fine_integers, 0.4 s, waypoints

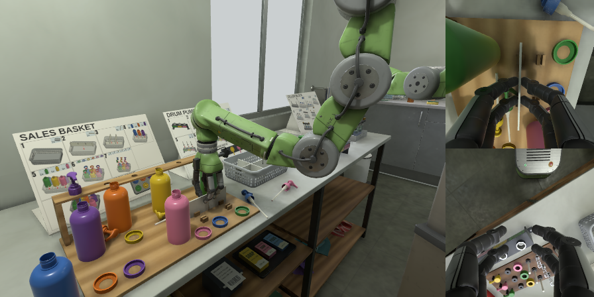R 528 -192 1039, 0 0 -100, 0 100 0, 41, tips 18 -29 147, 18 28 147, -18 28 147, -18 -28 147. L 320 456 899, 0 0 -100, -87 -50 0, 0, tips 18 7 147, 18 -8 148, -18 -8 148, -18 8 147. Base. Camera -348 569 1276, 92 -22 -31, -23 -97 0
52762,-19226,103886,0,-31398,14,4076,1842,-2867,14675,1842,2808,14689,-1842,2808,14689,-1842,-2808,14689,31972,45599,89910,-27187,15738,-21,0,1819,739,14740,1842,-833,14756,-1842,-836,14755,-1842,763,14747,0,0,0

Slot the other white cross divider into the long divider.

52764,-19228,103880,-1,-31395,25,4132,1842,-2882,14726,1842,2840,14695,-1842,2840,14695,-1842,-2841,14695,32006,45569,91017,-27192,15739,-20,0,1819,-2079,12777,1842,3155,11700,-1842,3106,11698,-1842,-3096,11818,8,3,-2
